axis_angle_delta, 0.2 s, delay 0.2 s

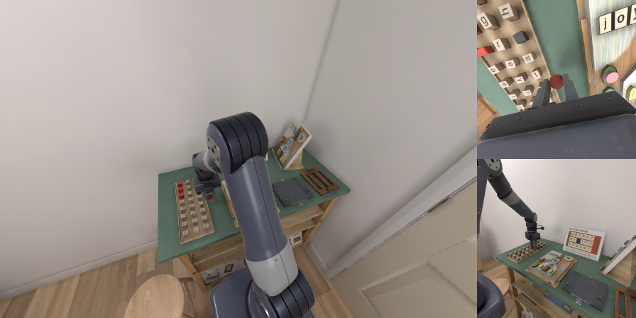R 495 92 76, 0 0 -100, -1 -100 0, 27. Base. Camera 20 124 702, 71 -27 -65, -35 -94 0

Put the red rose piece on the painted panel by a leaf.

position: -6.6 -7.6 -0.1; rotation: -0.75 0.66 -0.04 0.3; gripper: 0.0
base: 0.0 0.0 0.0
